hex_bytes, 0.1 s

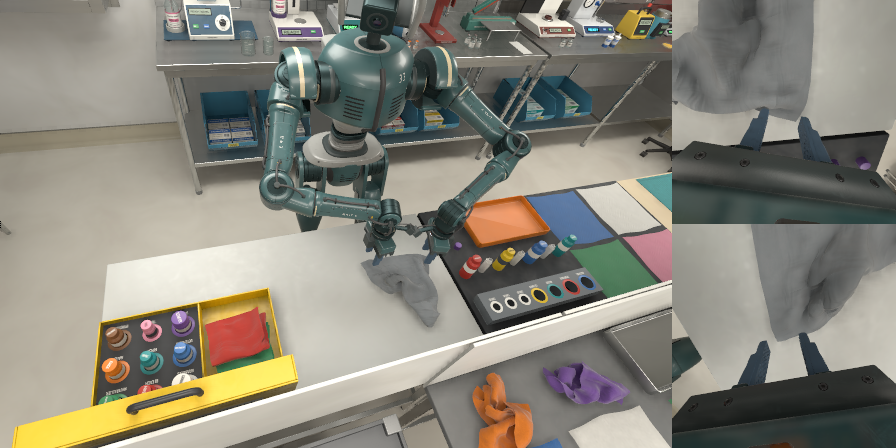R 229 891 605, 0 100 1, 35 1 -94, 42. L 411 895 629, 1 100 1, 4 -2 100, 42. Base. Camera 961, 10 77 63, 99 -13 0

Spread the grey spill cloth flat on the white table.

7F48268728037FF7DE9F27F08068608017FE83F9E2800800800
